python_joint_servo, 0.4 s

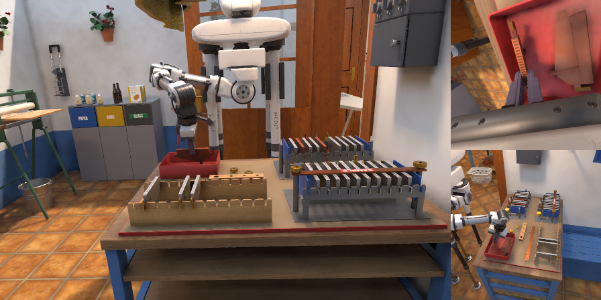R joints 89 104 -93 122 110 -98 -60, 524 -195 83, -34 -1 -94, 94 2 -34, 8. Torso joints 682. Base. Camera 1578 -3 391, -96 -6 -29, -5 100 -5
arm.servo_j([1.559, 1.816, -1.621, 2.131, 1.928, -1.705, -1.041])
arm.gripper.move(0.008)
torso.move(0.682)
base.move(0.000, 0.000, 0.000)

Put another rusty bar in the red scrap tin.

arm.servo_j([1.560, 1.817, -1.619, 2.131, 1.930, -1.706, -1.041])
arm.gripper.move(0.018)
